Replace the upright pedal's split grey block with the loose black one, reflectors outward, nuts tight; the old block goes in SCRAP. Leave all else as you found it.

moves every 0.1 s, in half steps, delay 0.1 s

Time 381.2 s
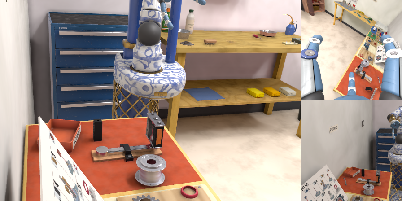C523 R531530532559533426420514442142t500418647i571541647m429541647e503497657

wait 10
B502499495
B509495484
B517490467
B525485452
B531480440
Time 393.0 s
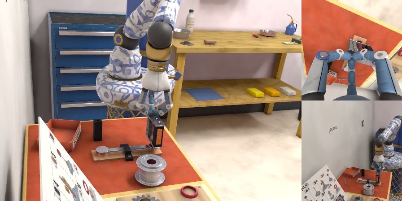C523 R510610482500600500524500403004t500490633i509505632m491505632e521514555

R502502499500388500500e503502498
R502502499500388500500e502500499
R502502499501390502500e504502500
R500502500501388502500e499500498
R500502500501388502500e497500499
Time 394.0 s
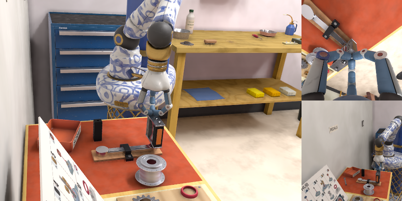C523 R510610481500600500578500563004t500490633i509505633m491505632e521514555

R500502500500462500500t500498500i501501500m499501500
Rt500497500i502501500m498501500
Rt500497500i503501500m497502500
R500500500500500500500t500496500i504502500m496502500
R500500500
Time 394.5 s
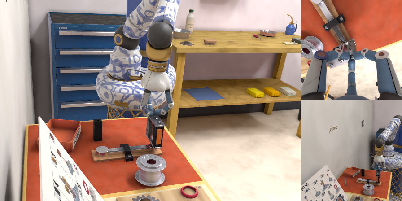C523 R510611481500600500561500579010t500487632i511507632m489506632e519513555

R500500500500508500500
R500500500500546500500m499501501
R501500502500584500500
R501500502500604500500
R500500500499610498500
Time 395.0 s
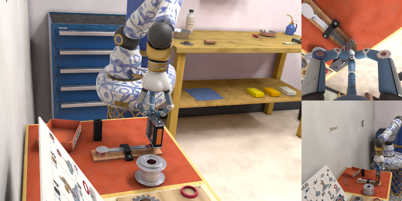C523 R511611482500600500587500549015t500485632i514508632m486508633e522515555

R499500498499610498500
R500500500500610500500
R500500500500610500500
R500500500500610500500
R500500500502610499500
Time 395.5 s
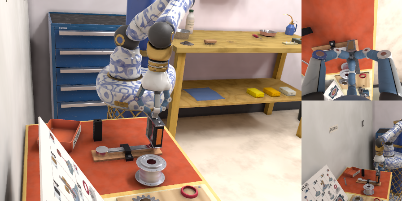C523 R510611481500600500588500452015t500485632i514508632m487508633e531521556

R501500502501610497500
R498500501499610498500
R498500501500610500500
R500500500500610500500
R500500500500610500500
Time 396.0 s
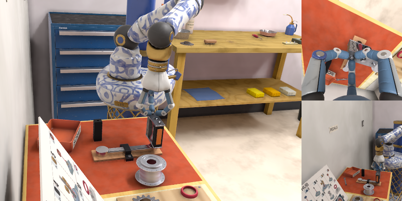C523 R510611482500600500507500400015t500485632i514508632m486508633e538529556

R501500502500610500500
R500500500499608498500
R500500500499610498500
R500500500500610500500
R500500500500610500500
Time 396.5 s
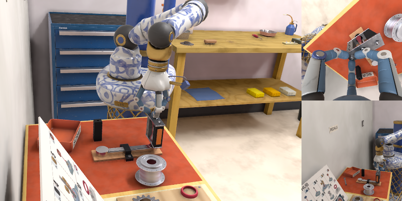C523 R510611482500600500420500440015t500485632i514508632m486508633e543537555

R500500500499610498500
R498500501499612498500
R501500502500610500500e514534496
R500500500500608500500e508518497
R500500500500612500500t500503500i498499500m502498500e502504499
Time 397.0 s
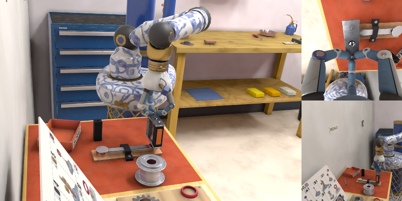C523 R510611482500600500406500535015t500485632i514508632m486508633e547544554

R498500501499610498500t500505500i496498500m504497500
R500500500499606498500e498496501
R500500500500592500500t500505500i496498500m505498500
R500500500500568500500t500499500i500499500m504498500
R500500500500536500500i501500500m505498500
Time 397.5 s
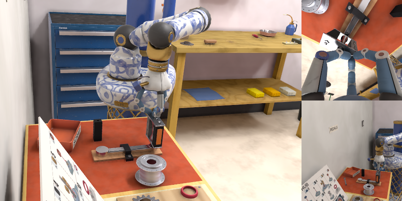C523 R510611481500600500470500596006t500489633i511506633m491505633e547545554

R501500502500500500500t500501499i498499499m501499499
R500500500500450500500t500505497i494497496m504497496
R500502500500410500500t500505498
R500500500500390500500
R500500500500386500500m504498497
